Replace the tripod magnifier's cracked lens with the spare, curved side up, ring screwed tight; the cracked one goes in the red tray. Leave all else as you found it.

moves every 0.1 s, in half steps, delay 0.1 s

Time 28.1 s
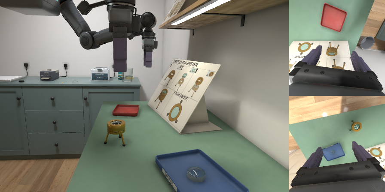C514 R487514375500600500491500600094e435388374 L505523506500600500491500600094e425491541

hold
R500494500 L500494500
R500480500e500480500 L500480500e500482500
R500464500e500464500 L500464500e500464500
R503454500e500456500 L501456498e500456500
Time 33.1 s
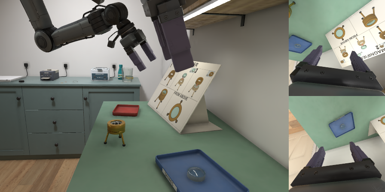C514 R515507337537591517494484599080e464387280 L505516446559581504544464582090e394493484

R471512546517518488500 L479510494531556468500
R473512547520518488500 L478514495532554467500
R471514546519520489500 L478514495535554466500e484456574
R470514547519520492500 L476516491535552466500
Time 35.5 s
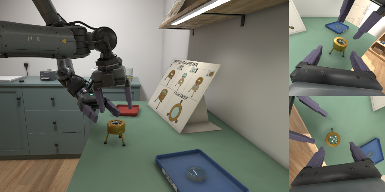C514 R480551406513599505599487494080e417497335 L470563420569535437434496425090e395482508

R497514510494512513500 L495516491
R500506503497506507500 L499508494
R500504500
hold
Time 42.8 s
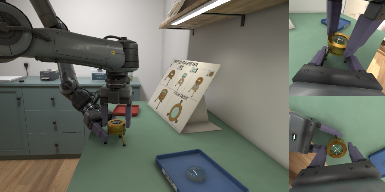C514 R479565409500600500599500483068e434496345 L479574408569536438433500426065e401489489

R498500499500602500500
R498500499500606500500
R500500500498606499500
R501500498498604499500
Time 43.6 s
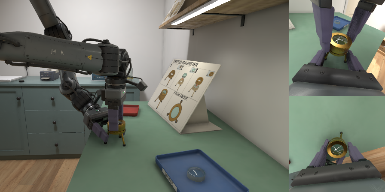C514 R479565409500600500471500404068e419498345 L479574408569536438433500426065e401489489

R500500500500604500500
R500500500500606500500
R500500500500606500500
R500500500498604499500
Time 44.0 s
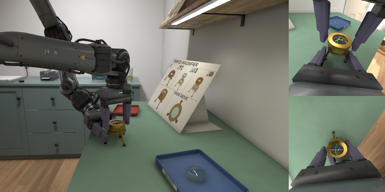C514 R479565409500600500411500455068e416498345 L479574408569536438433500426065e401489489

R500500500498604499500
R501500498500604500500
R500500497500606500500
R498500499500606500500
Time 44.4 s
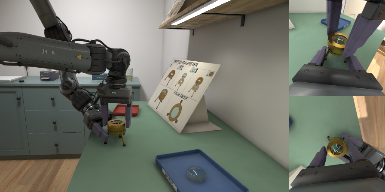C514 R479565409500600500406499533068e415498346 L479574408569536438433500426065e401489489

R500500500500606500500e503500518
R500500500498604499500
R500500500498604499500
R501500498500604500500
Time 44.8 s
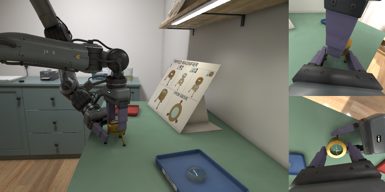C514 R479565409500600500450500587068e416498349 L479574408569536438433500426065e401489489

R501500498500606500500
R500500500500606500500e506498538
R498500499500604500500
R500500500499604502500e502494535
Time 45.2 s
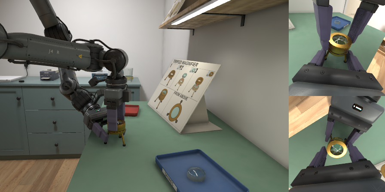C514 R479565409500600501539499592068e416497358 L479574408569536437433500426065e401489489

R500502497499606502500e503496518
R500500500498606499500e503500505
R498500499498604499500e502500501
R501500498500600500500e500498503
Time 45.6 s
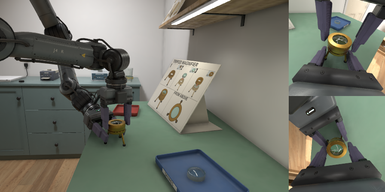C514 R479565409500600500593500536068e416497360 L479574408569536437433500426065e401489489

R500500500500590500500e500500500
R497500500500554500500
R498500499500520500500
hold
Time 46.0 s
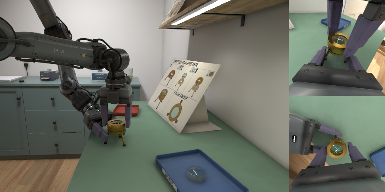C514 R479565409500600500599500483068e416497361 L479574408569536437433500426065e401489489

R500500500500498500479
R500500500500498500500
hold
hold
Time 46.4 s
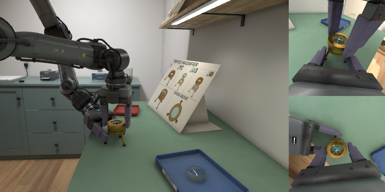C514 R479565409500600500599500483064e416497361 L479574408569536437433500426065e401489489

hold
hold
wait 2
R500500500500460500500
R500500500500418500500
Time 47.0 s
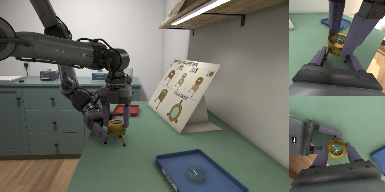C514 R479565409500600500599500487059e416497361 L479574408569537437433500426065e401489489

R500500500500400500500
R501500498500396500500
R501500498500394500500
R500500500498394499500
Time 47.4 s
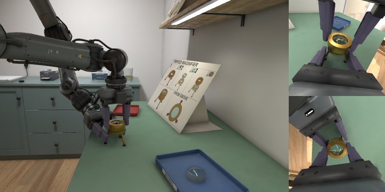C514 R479565409500600501581500559059e416497354 L479574408569537438433500426065e401489489

R502500501498392499500
R502500501500392500500
R502500501500394500500
R502500501500394500500
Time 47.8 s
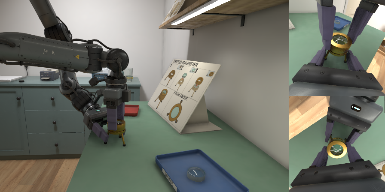C514 R479565409500600500512500599059e415498348 L479574408569537438433500426065e401489489

R502500501500394500500
R502500501500396500500
R502500501500396500500
R500500503500394500500
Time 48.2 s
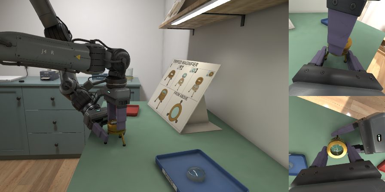C514 R479565408500600500436500577059e415498345 L479574408569537438433500426065e401489489

R500500503500394500500
R500500503500394500500
R500500503500394500500
R500500503500394500500
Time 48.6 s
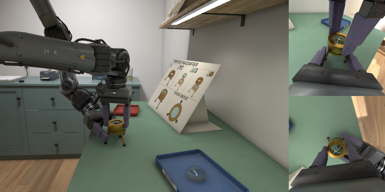C514 R479565408500600500400500507059e417498345 L479574408569537438433500426065e401489489

R500500503500394500500
R500500503500396500500
R499500502500396500500
R499500502502394501500
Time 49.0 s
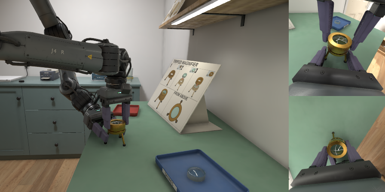C514 R479565409500600500426500432059e420498345 L479574408569537438433500426065e401489489

R499500502502394501500
R499500502500394500500
R499500502500396500500
R500500500500396500500e535496495
